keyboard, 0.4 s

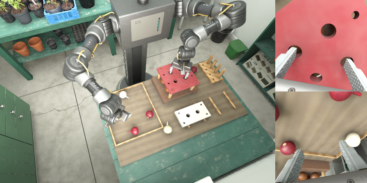R -81 935 372, 25 86 44, -86 0 51, 68. L 265 893 617, 0 100 -1, -92 0 40, 92. Base. Camera 1068, 0 88 48, 100 0 0

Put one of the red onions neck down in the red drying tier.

L> d26 r19 w22 q2
